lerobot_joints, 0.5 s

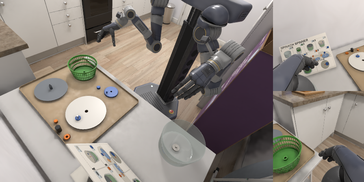R joints -64 18 70 129 -17 -90 41, 447 -197 160, 34 38 -86, 67 -74 -7, 96, tips 15 -12 123, 21 106 124, 4 106 125, -13 107 122, -28 104 102. L joints 94 39 -31 131 66 -102 21, 345 386 289, 36 -25 -90, -88 -41 -24, 96, tips 15 12 123, 21 -106 124, 4 -106 125, -13 -107 122, -28 -104 102. Torso joints 507. Base. Camera 766 640 726, -41 -52 -75, -87 48 14
{"right_j1.pos": -64.3, "right_j2.pos": 18.0, "right_j3.pos": 69.6, "right_j4.pos": 128.8, "right_j5.pos": -16.8, "right_j6.pos": -89.9, "right_j7.pos": 40.8, "right_grip.pos": 100, "right_thumb_x.pos": 15.0, "right_thumb_y.pos": -12.0, "right_thumb_z.pos": 123.1, "right_index_x.pos": 21.1, "right_index_y.pos": 105.7, "right_index_z.pos": 124.2, "right_middle_x.pos": 4.0, "right_middle_y.pos": 106.3, "right_middle_z.pos": 125.3, "right_ring_x.pos": -12.5, "right_ring_y.pos": 106.7, "right_ring_z.pos": 121.6, "right_little_x.pos": -28.1, "right_little_y.pos": 104.4, "right_little_z.pos": 102.2, "left_j1.pos": 94.2, "left_j2.pos": 39.0, "left_j3.pos": -31.1, "left_j4.pos": 130.9, "left_j5.pos": 66.0, "left_j6.pos": -101.8, "left_j7.pos": 21.0, "left_grip.pos": 100, "left_thumb_x.pos": 15.0, "left_thumb_y.pos": 12.0, "left_thumb_z.pos": 123.1, "left_index_x.pos": 21.1, "left_index_y.pos": -105.7, "left_index_z.pos": 124.2, "left_middle_x.pos": 4.0, "left_middle_y.pos": -106.2, "left_middle_z.pos": 125.3, "left_ring_x.pos": -12.5, "left_ring_y.pos": -106.9, "left_ring_z.pos": 121.5, "left_little_x.pos": -28.1, "left_little_y.pos": -104.4, "left_little_z.pos": 102.2, "t1.pos": 507.0, "forward.pos": 0.0, "left.pos": 0.0, "turn_left.pos": 0.0}

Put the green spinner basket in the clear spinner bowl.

{"right_j1.pos": -64.4, "right_j2.pos": 18.1, "right_j3.pos": 69.4, "right_j4.pos": 128.7, "right_j5.pos": -17.1, "right_j6.pos": -89.9, "right_j7.pos": 40.9, "right_grip.pos": 100, "right_thumb_x.pos": 14.9, "right_thumb_y.pos": -12.0, "right_thumb_z.pos": 123.1, "right_index_x.pos": 21.1, "right_index_y.pos": 105.6, "right_index_z.pos": 124.3, "right_middle_x.pos": 3.9, "right_middle_y.pos": 106.3, "right_middle_z.pos": 125.3, "right_ring_x.pos": -12.6, "right_ring_y.pos": 106.7, "right_ring_z.pos": 121.6, "right_little_x.pos": -28.2, "right_little_y.pos": 104.3, "right_little_z.pos": 102.2, "left_j1.pos": 94.2, "left_j2.pos": 38.9, "left_j3.pos": -31.2, "left_j4.pos": 130.7, "left_j5.pos": 65.9, "left_j6.pos": -101.7, "left_j7.pos": 20.8, "left_grip.pos": 100, "left_thumb_x.pos": 15.0, "left_thumb_y.pos": 12.0, "left_thumb_z.pos": 123.1, "left_index_x.pos": 21.1, "left_index_y.pos": -105.7, "left_index_z.pos": 124.2, "left_middle_x.pos": 4.0, "left_middle_y.pos": -106.2, "left_middle_z.pos": 125.3, "left_ring_x.pos": -12.5, "left_ring_y.pos": -106.9, "left_ring_z.pos": 121.5, "left_little_x.pos": -28.1, "left_little_y.pos": -104.4, "left_little_z.pos": 102.2, "t1.pos": 507.0, "forward.pos": 77.6, "left.pos": -103.3, "turn_left.pos": 7.0}
